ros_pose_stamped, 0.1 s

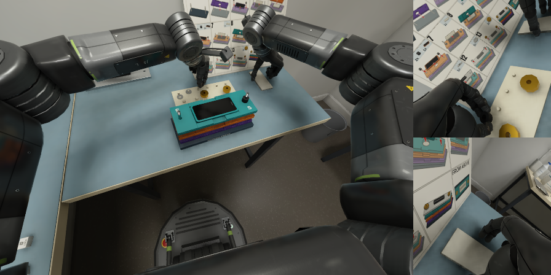R 634 -368 22, 1 -1 -100, 12 -99 1, 65, tips 15 7 124, 23 87 125, 6 87 125, -10 40 66, -22 39 60. L 619 -102 37, 0 1 -100, -89 45 1, 13, tips 15 -31 125, 24 -59 126, 6 -59 126, -10 -41 58, -22 -41 53. Base. Camera 180 -18 400, 47 -13 -87, -20 -98 4
right_pose: {position: {x: 0.6341, y: -0.3679, z: 0.0225}, orientation: {x: 0.998, y: 0.058, z: 0.003, w: 0.005}}
right_gripper: {position: 0.0649}
right_thumb: {thumb_x: 0.0151, thumb_y: 0.0071, thumb_z: 0.1243}
right_index: {index_x: 0.0233, index_y: 0.0868, index_z: 0.1254}
right_middle: {middle_x: 0.0060, middle_y: 0.0871, middle_z: 0.1251}
right_ring: {ring_x: -0.0098, ring_y: 0.0397, ring_z: 0.0658}
right_little: {little_x: -0.0215, little_y: 0.0391, little_z: 0.0597}
left_pose: {position: {x: 0.6192, y: -0.1021, z: 0.0368}, orientation: {x: -0.526, y: 0.850, z: 0.004, w: 0.001}}
left_gripper: {position: 0.0127}
left_thumb: {thumb_x: 0.0147, thumb_y: -0.0314, thumb_z: 0.1248}
left_index: {index_x: 0.0236, index_y: -0.0588, index_z: 0.1258}
left_middle: {middle_x: 0.0063, middle_y: -0.0594, middle_z: 0.1258}
left_ring: {ring_x: -0.0099, ring_y: -0.0415, ring_z: 0.0576}
left_little: {little_x: -0.0216, little_y: -0.0409, little_z: 0.0526}
base: {forward: 0.0000, left: 0.0000, turn_left: 0.000}

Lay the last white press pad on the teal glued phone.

right_pose: {position: {x: 0.6343, y: -0.3688, z: 0.0127}, orientation: {x: 0.998, y: 0.058, z: 0.003, w: 0.005}}
right_gripper: {position: 0.0551}
right_thumb: {thumb_x: 0.0151, thumb_y: 0.0121, thumb_z: 0.1243}
right_index: {index_x: 0.0233, index_y: 0.0818, index_z: 0.1254}
right_middle: {middle_x: 0.0060, middle_y: 0.0821, middle_z: 0.1251}
right_ring: {ring_x: -0.0099, ring_y: 0.0397, ring_z: 0.0658}
right_little: {little_x: -0.0212, little_y: 0.0397, little_z: 0.0595}
left_pose: {position: {x: 0.5963, y: -0.0913, z: 0.0694}, orientation: {x: -0.489, y: 0.873, z: 0.004, w: 0.001}}
left_gripper: {position: 0.0000}
left_thumb: {thumb_x: 0.0158, thumb_y: -0.0410, thumb_z: 0.1223}
left_index: {index_x: 0.0226, index_y: -0.0538, index_z: 0.1241}
left_middle: {middle_x: 0.0057, middle_y: -0.0554, middle_z: 0.1244}
left_ring: {ring_x: -0.0100, ring_y: -0.0410, ring_z: 0.0581}
left_little: {little_x: -0.0207, little_y: -0.0401, little_z: 0.0533}
base: {forward: 0.0002, left: 0.0000, turn_left: 0.000}
